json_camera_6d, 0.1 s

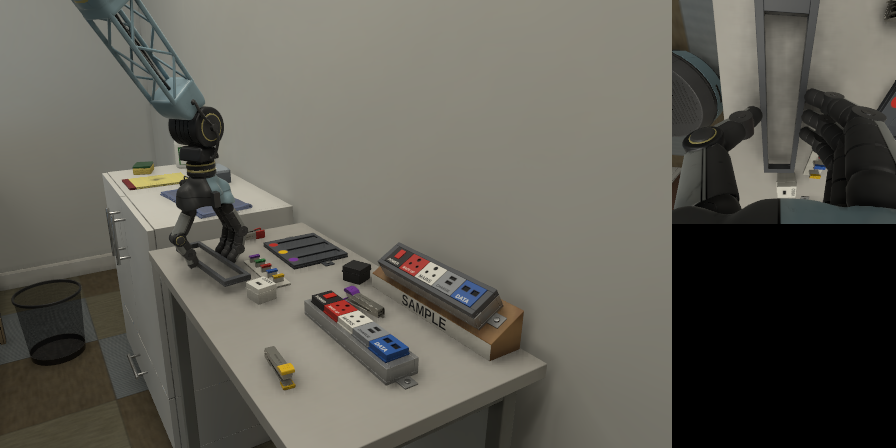R -274 64 1147, 2 94 33, 79 -22 57, 54, tips 0 -42 175, 30 35 178, 0 35 178, -30 35 178. Camera 459, -1 -95 -32
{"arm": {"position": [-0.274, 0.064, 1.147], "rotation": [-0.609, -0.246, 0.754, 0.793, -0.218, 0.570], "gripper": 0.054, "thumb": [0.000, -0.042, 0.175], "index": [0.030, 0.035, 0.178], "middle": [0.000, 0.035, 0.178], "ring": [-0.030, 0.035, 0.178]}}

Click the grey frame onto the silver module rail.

{"arm": {"position": [-0.247, 0.036, 1.111], "rotation": [-0.602, -0.248, 0.759, 0.798, -0.213, 0.563], "gripper": 0.039, "thumb": [0.000, -0.026, 0.172], "index": [0.030, 0.027, 0.177], "middle": [0.000, 0.026, 0.176], "ring": [-0.030, 0.027, 0.177]}}
